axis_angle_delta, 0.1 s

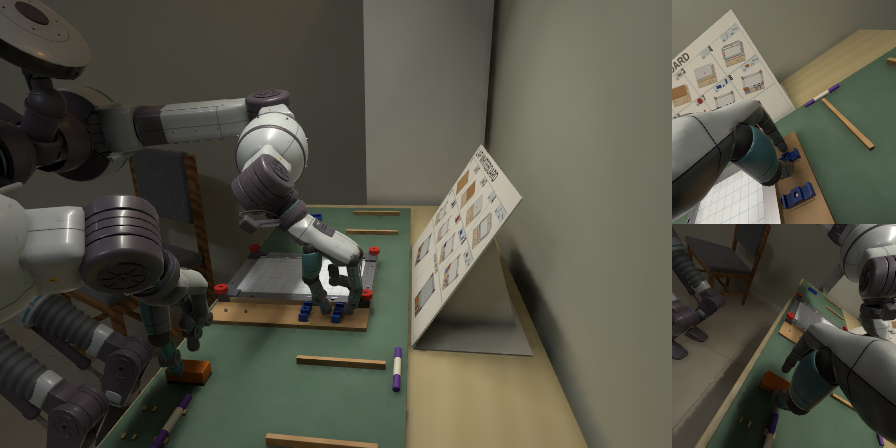R 605 -347 842, 0 0 -100, 0 100 0, 20, tips 21 30 153, 23 86 155, 8 54 93. L 805 -164 825, 4 -1 -100, -100 -1 -4, 8, tips 22 -38 153, 23 -79 155, 9 -55 80. Base. Camera 933 -871 1242, -16 93 -34, 99 16 -4

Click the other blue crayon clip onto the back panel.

right position: 0.0 0.0 0.0; thumb: 0.0 0.0 0.0; index: 0.0 0.0 0.0; middle: 0.0 0.0 0.0
left position: -0.2 0.5 2.0; gripper: 1.1; thumb: 0.0 0.3 0.0; index: 0.0 -0.1 0.0; middle: 0.0 0.1 0.7
